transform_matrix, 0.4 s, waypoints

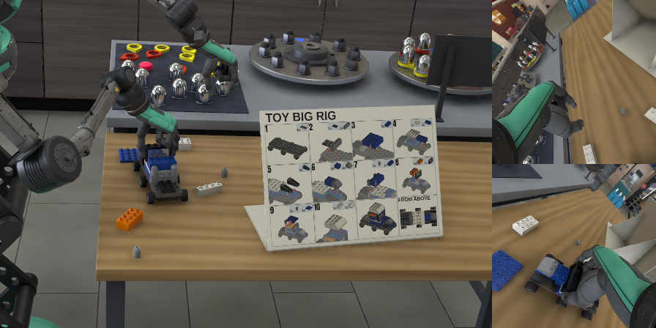R 429 112 78, -1 1 -100, 98 19 -1, 39, tips 15 10 124, 15 82 125, 6 45 62, -10 42 56, -22 42 51. L 578 218 197, 0 0 -100, -98 -21 0, 15, tips 15 -26 125, 15 -67 125, 6 -44 75, -10 -40 66, -22 -39 60. Base. Camera 350 -1650 969, 15 88 -46, 99 -12 8
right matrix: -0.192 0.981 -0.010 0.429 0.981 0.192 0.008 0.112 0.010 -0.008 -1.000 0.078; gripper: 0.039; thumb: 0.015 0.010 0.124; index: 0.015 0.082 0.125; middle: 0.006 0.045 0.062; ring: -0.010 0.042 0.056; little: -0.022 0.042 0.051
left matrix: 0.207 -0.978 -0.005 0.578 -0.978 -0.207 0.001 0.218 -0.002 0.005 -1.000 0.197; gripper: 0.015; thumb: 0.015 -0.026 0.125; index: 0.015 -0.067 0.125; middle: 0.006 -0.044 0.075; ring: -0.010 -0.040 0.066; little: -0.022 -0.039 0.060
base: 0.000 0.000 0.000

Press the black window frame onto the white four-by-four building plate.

right matrix: -0.190 0.982 -0.016 0.429 0.982 0.190 0.002 0.111 0.005 -0.015 -1.000 0.072; gripper: 0.024; thumb: 0.017 0.038 0.120; index: 0.018 0.055 0.121; middle: 0.006 0.045 0.063; ring: -0.010 0.042 0.057; little: -0.021 0.042 0.051
left matrix: 0.207 -0.978 -0.006 0.579 -0.978 -0.207 0.000 0.218 -0.001 0.006 -1.000 0.196; gripper: 0.014; thumb: 0.015 -0.026 0.124; index: 0.015 -0.068 0.125; little: -0.021 -0.039 0.060
